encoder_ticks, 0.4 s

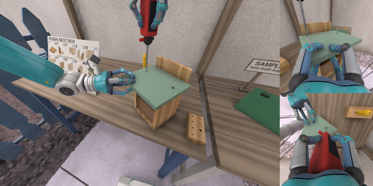R joints 98 7 -71 51 -86 92 -65, 499 63 1213, 1 2 -100, 61 -79 -1, 34, tips 0 -24 122, 22 0 122, 0 23 122, -25 0 122. L joints 57 51 -105 92 -127 -46 -37, 423 102 1047, 27 -96 -1, -68 -20 70, 17, tips 0 18 122, 19 0 122, 0 -13 123, -13 0 122. Torso joints 642. Base. Head 12 42. Camera 157 18 1244, 73 16 -67, 21 -98 0
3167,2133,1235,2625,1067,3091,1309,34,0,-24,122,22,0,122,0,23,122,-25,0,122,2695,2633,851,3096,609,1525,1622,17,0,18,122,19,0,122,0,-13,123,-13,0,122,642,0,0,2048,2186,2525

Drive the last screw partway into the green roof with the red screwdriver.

3160,2128,1230,2622,1064,3088,1309,19,0,15,91,-25,0,74,3,-25,73,24,0,72,2694,2631,852,3093,608,1520,1624,2,0,-14,99,-27,-2,66,0,31,60,30,-2,62,642,0,0,2048,2186,2524
